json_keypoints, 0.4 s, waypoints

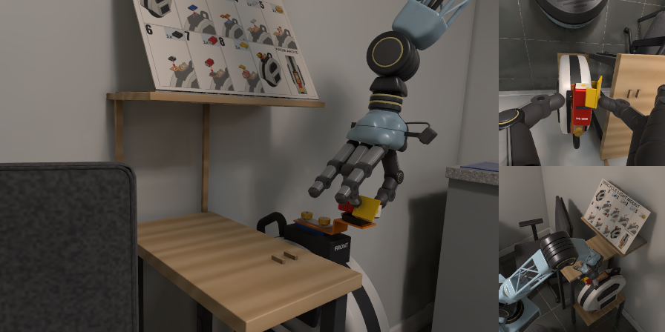R 556 -150 888, 4 16 -99, 24 96 16, 56, tips 0 -41 164, 30 124 157, 0 38 166, -30 123 159. Base. Camera 307 559 1059, 60 -79 -15, -79 -61 3
{"arm": {"points": [551.0, -168.7, 1006.0, 546.4, -186.3, 881.5, 564.7, -114.0, 893.6], "thumb": [0.0, -40.8, 164.0], "index": [30.3, 124.4, 157.2], "middle": [0.0, 38.1, 166.1], "ring": [-30.3, 122.7, 158.9]}, "base": [0.0, 0.0, 0.000]}

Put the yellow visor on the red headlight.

{"arm": {"points": [548.6, -178.5, 1015.7, 544.0, -196.0, 891.2, 562.3, -123.8, 903.2], "thumb": [0.0, -40.7, 164.1], "index": [30.3, 123.8, 157.3], "ring": [-30.3, 124.8, 156.7]}, "base": [0.1, 0.0, 0.000]}
